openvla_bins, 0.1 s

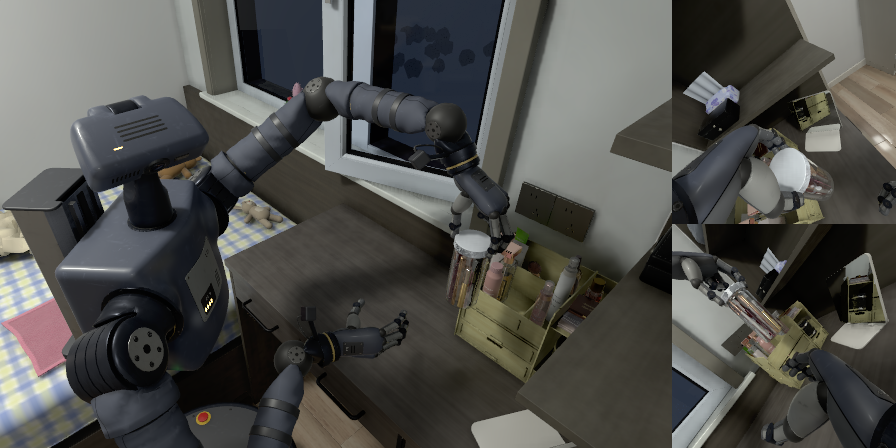R 97 185 963, 43 -43 80, 90 22 -37, 80, tips 15 -1 124, 21 94 125, 4 94 126, -13 95 122, -27 96 107. L 257 32 836, 0 82 58, -72 -40 57, 59, tips 16 -9 124, 24 -83 126, 7 -83 125, -10 -43 56, -22 -42 51. Base. Camera 880, 0 -82 -57

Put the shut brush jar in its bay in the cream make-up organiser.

128 128 128 128 128 128 213 128 128 128 128 128 128 128 128 128 128 128 128 128 128 128 135 129 129 128 107 114 117 128 128 128 128 128 128 128 128 128 128 128 128 128 128 128 128 128 128
